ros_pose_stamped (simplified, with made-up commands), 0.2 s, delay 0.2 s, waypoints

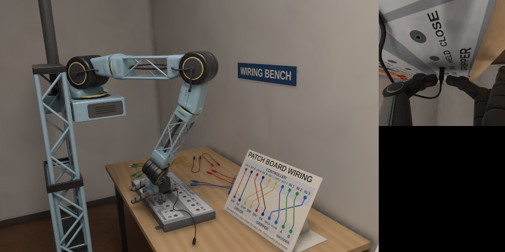R 318 -40 66, 26 67 -70, -94 33 -4, 16, tips 0 -21 158, 30 125 157, 0 19 160, -30 122 160. Base. Camera -149 -1488 765, 39 89 -24, 91 -41 -5
pose: {position: {x: 0.3178, y: -0.0404, z: 0.0663}, orientation: {x: -0.541, y: 0.746, z: 0.211, w: 0.327}}
gripper: {position: 0.0163}
thumb: {thumb_x: 0.0000, thumb_y: -0.0211, thumb_z: 0.1576}
index: {index_x: 0.0303, index_y: 0.1250, index_z: 0.1567}
middle: {middle_x: 0.0000, middle_y: 0.0185, middle_z: 0.1600}
ring: {ring_x: -0.0303, ring_y: 0.1217, ring_z: 0.1596}
base: {forward: 0.0000, left: 0.0000, turn_left: 0.000}

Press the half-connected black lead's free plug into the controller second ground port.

pose: {position: {x: 0.3235, y: -0.0760, z: 0.1263}, orientation: {x: -0.551, y: 0.776, z: 0.182, w: 0.247}}
gripper: {position: 0.0165}
thumb: {thumb_x: 0.0000, thumb_y: -0.0210, thumb_z: 0.1577}
index: {index_x: 0.0303, index_y: 0.1250, index_z: 0.1568}
middle: {middle_x: 0.0000, middle_y: 0.0192, middle_z: 0.1602}
ring: {ring_x: -0.0303, ring_y: 0.1252, ring_z: 0.1562}
base: {forward: 0.0000, left: 0.0000, turn_left: 0.001}
